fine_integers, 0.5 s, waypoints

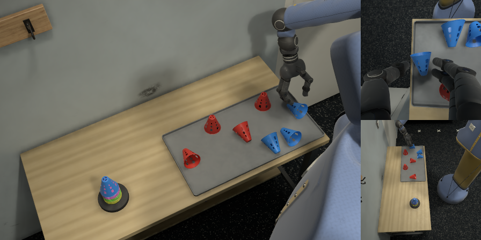R 424 -706 102, -35 14 -92, 52 85 -7, 55, tips 0 -39 177, 15 38 179, -15 38 178. Base. Camera 55 487 1570, 39 -45 -80, -82 -57 -8
42409,-70608,10203,-7621,-26433,-548,5474,0,-3949,17701,1517,3776,17850,-1517,3773,17803,0,0,0

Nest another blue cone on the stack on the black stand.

42508,-70602,4015,-7620,-26457,-538,5486,0,-3971,17703,1517,3799,17850,-1517,3711,17802,5,3,5
